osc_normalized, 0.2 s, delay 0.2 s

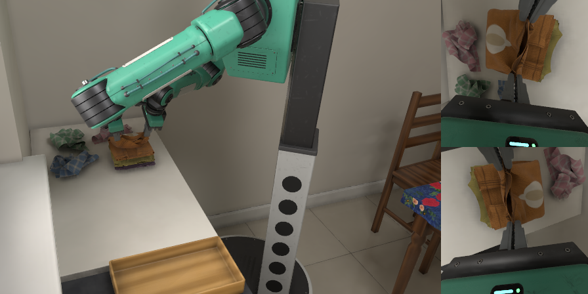R 425 14 904, 34 -25 -91, 53 -74 40, 3. L 515 75 901, 12 -39 -91, -54 75 -39, 3. Base. Camera -108 1314 1633, 17 -86 -49, -97 -23 7

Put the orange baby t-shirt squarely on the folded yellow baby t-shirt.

[-0.018, 0.029, -0.057, -0.012, 0.000, -0.002, 1.00, -0.015, 0.027, -0.054, -0.008, -0.006, 0.000, 0.96, 0.000, 0.000, 0.000]
